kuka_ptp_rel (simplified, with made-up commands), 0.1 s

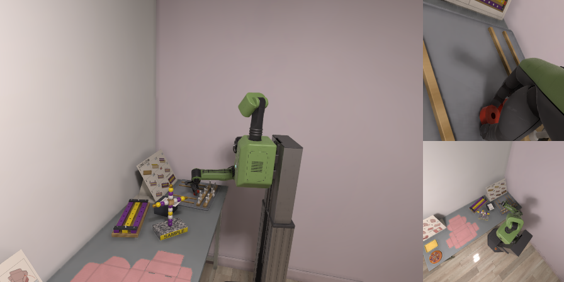R joints -9 40 102 -94 71, 346 -479 23, -24 -9 -97, 35 -94 0, 12, tips 15 29 124, 16 67 125, 6 44 72, -10 40 63. Torso joints 737. Base. Camera 305 1237 895, -3 -96 -26, -100 1 6

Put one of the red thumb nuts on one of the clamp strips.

PTP_REL {A1 0.64, A2 0.06, A3 0.53, A4 -2.13, A5 0.63}
GRIP(0.0)
